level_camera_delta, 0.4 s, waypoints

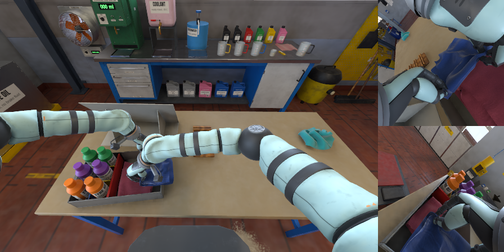R -188 551 237, 4 100 0, -99 4 -9, 0, tips 13 34 103, 17 46 105, 1 45 104. L -197 549 356, -25 97 -2, -96 -25 -8, 0, tips 13 -38 102, 19 -46 105, 7 -44 104. Base. Head 0 45. Camera 1504, 0 72 69, 100 0 0

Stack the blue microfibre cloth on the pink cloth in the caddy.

R465537497500500501500t505534479i499476487m503490495 L465538498499500510500t504471481i497522488m497509495 B500500500
